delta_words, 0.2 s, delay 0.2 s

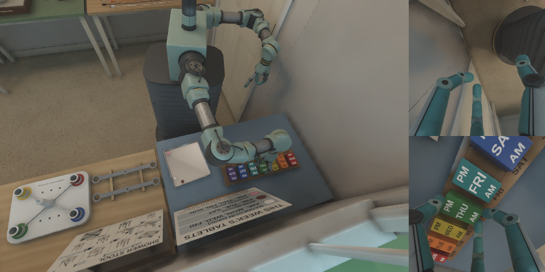R 368 911 350, 0 100 0, -28 0 96, 53, tips 0 -70 145, 15 10 147, -12 11 147. L 399 860 860, 0 100 0, -88 0 -47, 61, tips 0 85 146, 13 -8 146, -14 -7 146. Base. Camera 959, 7 88 47, 100 -7 0

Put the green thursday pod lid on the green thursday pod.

R left 1 away 1 tipaway 0 open 7t500482497i495488497m494488497 L right 0t500500500i500500500m500500500 B500500500
